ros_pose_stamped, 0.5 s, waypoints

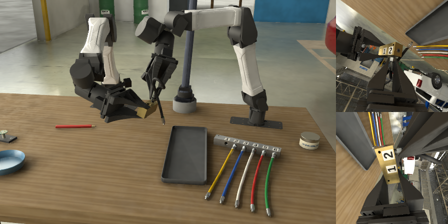R 471 -20 1032, 16 94 -31, -4 32 95, 30. L 415 -8 1059, 77 10 -62, -37 88 -31, 15. Camera 1331 275 1420, -89 -23 -40, -26 97 1
right_pose: {position: {x: 0.4711, y: -0.0203, z: 1.0323}, orientation: {x: 0.030, y: 0.807, z: 0.584, w: 0.079}}
right_gripper: {position: 0.0298}
left_pose: {position: {x: 0.4153, y: -0.0081, z: 1.0588}, orientation: {x: -0.241, y: 0.868, z: -0.059, w: 0.430}}
left_gripper: {position: 0.0149}

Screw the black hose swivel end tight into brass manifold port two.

right_pose: {position: {x: 0.4715, y: -0.0207, z: 1.0322}, orientation: {x: 0.030, y: 0.807, z: 0.584, w: 0.080}}
right_gripper: {position: 0.0189}
left_pose: {position: {x: 0.4159, y: -0.0043, z: 1.0569}, orientation: {x: 0.083, y: 0.849, z: -0.213, w: 0.476}}
left_gripper: {position: 0.0079}
